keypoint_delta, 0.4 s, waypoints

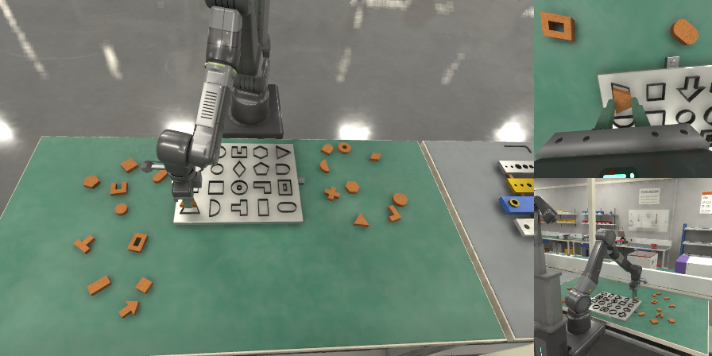R -170 785 489, 0 100 1, -5 -1 100, 29. Base. Camera 853, 6 80 59, 100 -7 0

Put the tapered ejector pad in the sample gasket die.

R500502498500500510500500490 B500499500
